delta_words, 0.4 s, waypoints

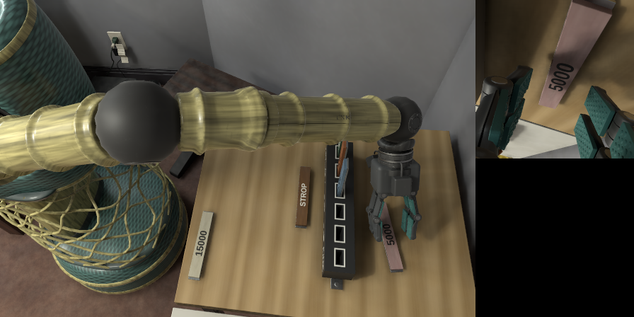R 251 807 312, 2 78 -63, 100 0 4, 54. Camera 850, -7 85 52, 100 9 0

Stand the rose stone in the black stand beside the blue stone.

R down 11 near 2 tipaway 0
